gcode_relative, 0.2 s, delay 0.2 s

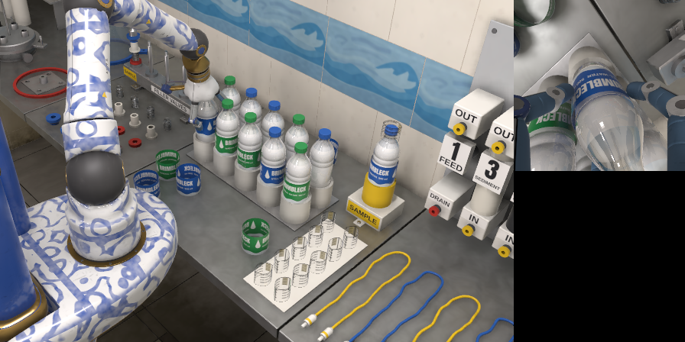R 522 236 140, 22 9 -97, 91 35 24, 66, tips 0 -39 146, 36 21 147, -36 21 147. Base. Camera -342 -814 1027, 56 55 -62, 72 -69 4

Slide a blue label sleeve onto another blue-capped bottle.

G91 G1 X0.1 Y-0.2 Z0.4 A0.0 B0.0 C0.0 S62.0
